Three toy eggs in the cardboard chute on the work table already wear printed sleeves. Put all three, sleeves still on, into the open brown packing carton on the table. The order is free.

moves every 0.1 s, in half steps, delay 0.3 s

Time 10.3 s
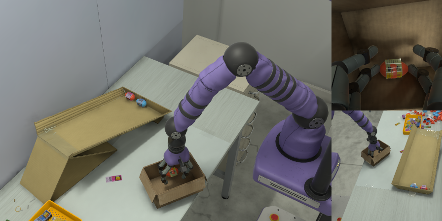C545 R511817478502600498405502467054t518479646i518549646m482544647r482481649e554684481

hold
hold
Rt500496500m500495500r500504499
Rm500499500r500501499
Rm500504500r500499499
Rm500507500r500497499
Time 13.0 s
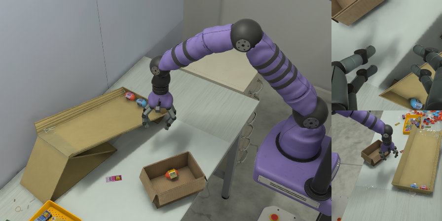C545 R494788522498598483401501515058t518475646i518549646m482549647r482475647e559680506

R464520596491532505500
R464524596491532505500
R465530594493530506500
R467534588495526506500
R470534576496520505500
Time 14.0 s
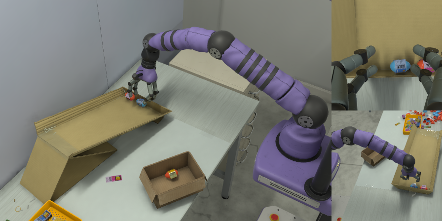C545 R476802568481595475420500560058t518475646i518549646m482549647r482475647e549712535

R500500500500500500500
hold
hold
R499512502500498500500
R497526503501494498500
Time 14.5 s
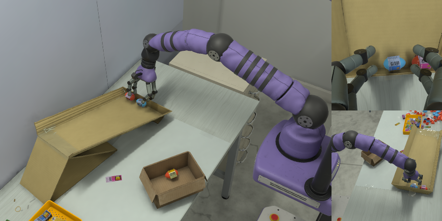C545 R475804570479595475421499562058t518475646i518549646m482549647r482475647e549714537

R498534504501492498500
R501530503
R501526503502498501500
R501524498
R501518498
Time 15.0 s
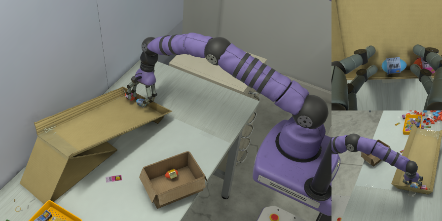C545 R475809570481595475419500558058t518475646i518549646m482549647r482475647e547719538

R501512498
hold
R501502498
hold
hold
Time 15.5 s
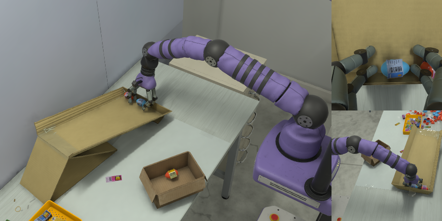C545 R475814570481595475419499558058t518475646i518549646m482549647r482475647e547722539

Rm500493500r500507500
Rm500490500r500509500
Rr500509500
Rm500492499r500509499
Rm500489499r500510499
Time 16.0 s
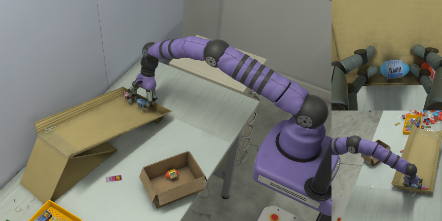C545 R475815570481595475418499558058t518475646i518549646m482546647r482479647e547722539

Rr500511498
hold
hold
hold
R500490500
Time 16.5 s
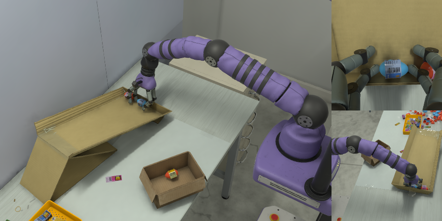C545 R475814570481595475418499558058t518475646i518549646m482544647r482481649e547722538

R500478500
R503468499
R503462499e502478490
R503460497e502476490
R503462497e503476493
R503476497
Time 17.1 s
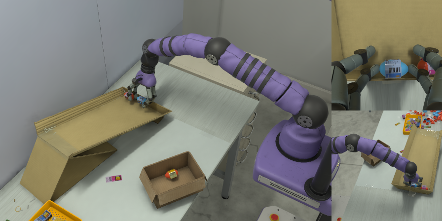C545 R475809570481595475418499558058t518475646i518549646m482544647r482481649e547719538

hold
hold
hold
R506482481500496500500
R512462459500490500500
R517450437500484500500
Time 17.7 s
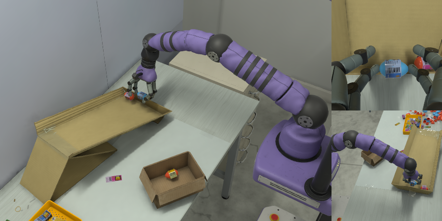C545 R476803570481595475418499558058t518475646i518549646m482544647r482481649e548714536

R521450424500482500500
R524452412500480500500
R526458407500476500500
R526466407500474500500
R527470405500474500500
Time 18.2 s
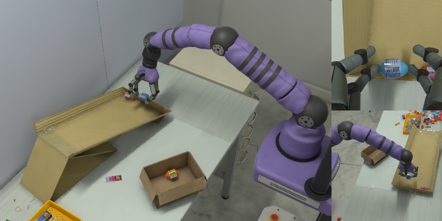C545 R479794557483595474413498549058t518475646i518549646m482544647r482481649e551701529

R528474403500474500500r500511496
R527480400500472500500
R527486400500472500500
R529490401498472499500
R529496401498472499500
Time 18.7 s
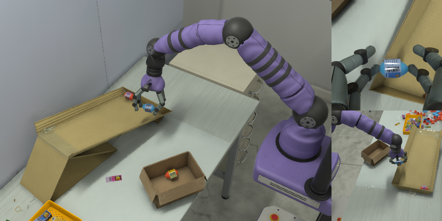C545 R487785531489595471404497527058t518475646i518549646m482544647r482481649e558684516

R527500400500472500500
R528504399499474502500
R528508399499474502500e508488458
R526516402500476500500
R523520405500478500500
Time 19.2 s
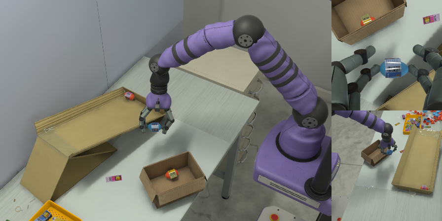C545 R495783500497595469400497498058t518475646i518549646m482544647r482481649e563675503

R522522418500482500500
R519522432500486500500
R515522447498492499500
R509518465498496499500
R504508482
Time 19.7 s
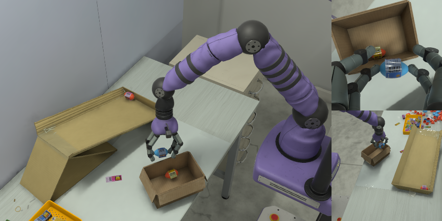C545 R501788477503595469402496479058t518475646i518549646m482544647r482481649e563675495

R502502495499498502500
hold
R500500500500500500500
Rm499490500
hold
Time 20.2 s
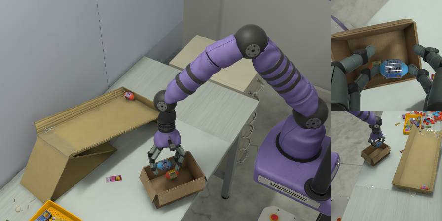C545 R504791469504595469403496475058t518475646i518549646m482544647r482481649e562676492

R500502500r501511497
R500520500504500502500
R501542498505500502500m499489499
R503560497508500501500m499489499
R502566496510500502500m499489499
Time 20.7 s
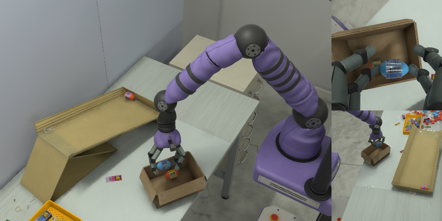C545 R503792469504595469403496475058t518475646i518549646m482545647r482482648e561676492

R501564498507500503500
R500556500r501511496
R502546501r501511496
R500538500r501511496
R500530500m499489500r501510497
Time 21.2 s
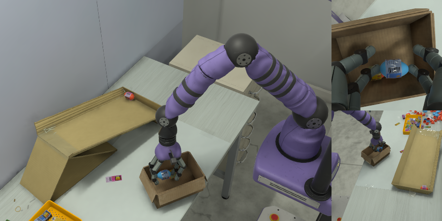C545 R504809468502597475403496474058t518475646i518549646m482544647r482481649e553684489

R500522500m499489500r501510497
R500510500m499489500r501510497
Rm499489499
Rm499489499r501510497
Rm499489499r501510496
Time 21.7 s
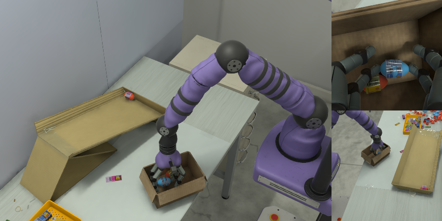C545 R504817468502597475404496474058t518475646i518549646m482545647r482482648e550688490

Rm500499500r500502499
Rm500502500r500497500
Rm500504500r500493500
Rm500505500r500491500
Rm500503500r500495500
Rm500501500r500499499
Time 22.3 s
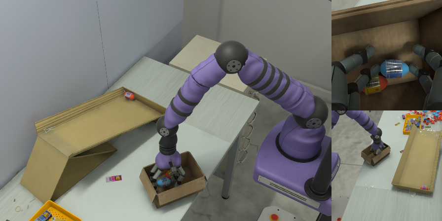C545 R504818468502597475403495474058t518475646i518549646m482546647r482481648e550689490

Rr500502499
hold
Rr500501499
hold
hold
